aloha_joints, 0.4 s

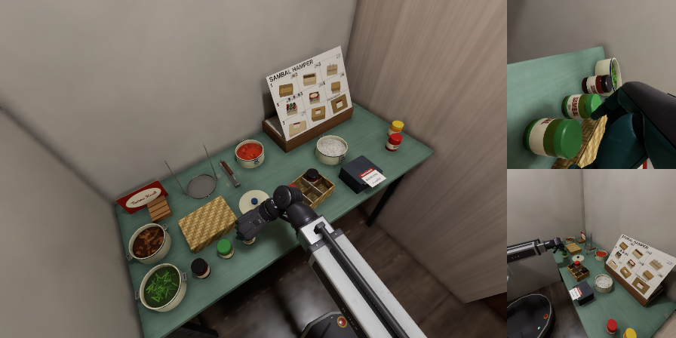R joints 19 94 31 46 -80 -122, 630 -52 98, 54 -1 -84, 1 100 -1, 40, tips 15 7 122, 15 87 122, 6 36 87, -9 31 78, -19 32 70. Torso joints 539. Base. Camera 320 120 847, 49 -40 -77, -72 -68 -11
[0.323, 1.642, 0.031, 0.795, -1.389, -2.126, 0.43, 0.015, 0.007, 0.122, 0.015, 0.087, 0.122, 0.006, 0.036, 0.087, -0.009, 0.031, 0.078, -0.019, 0.032, 0.070, 0.539, 0.000, 0.000, 0.000]

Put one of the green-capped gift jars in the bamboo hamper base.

[0.324, 1.590, 0.029, 0.801, -1.353, -2.165, 0.42, 0.015, 0.007, 0.122, 0.015, 0.088, 0.122, 0.006, 0.036, 0.087, -0.009, 0.031, 0.078, -0.018, 0.032, 0.070, 0.539, 0.000, 0.000, 0.000]
